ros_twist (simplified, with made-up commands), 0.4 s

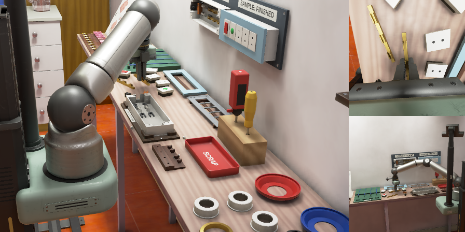R 363 587 41, 2 1 -100, 98 20 2, 7. Base. Camera -50 -1048 619, 29 87 -40, 95 -31 3

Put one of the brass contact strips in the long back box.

twist: {linear: {x: -0.033, y: -0.246, z: 0.061}, angular: {x: 0.07, y: -0.19, z: -0.13}}
gripper: {position: 0.000}
cmd_vel: {linear: {x: 0.000, y: 0.000}, angular: {z: 0.000}}
